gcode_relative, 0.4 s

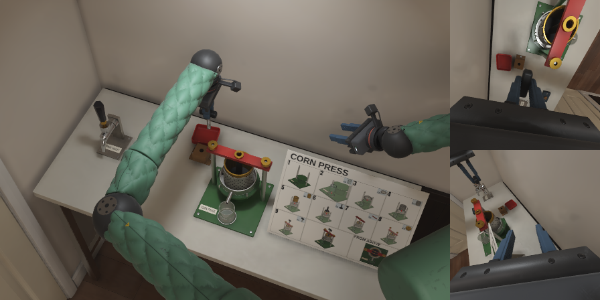R 753 -142 1137, 69 45 -56, 54 -84 -1, 44. L 932 214 1118, 1 0 -100, -83 56 0, 17. Base. Camera -145 404 2482, 56 -12 -82, -23 -97 -1

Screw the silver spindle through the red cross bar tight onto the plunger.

T2 G91 G1 X-59.7 Y-30.7 Z31.0 A-0.2 B0.1 C-0.2 S6.6
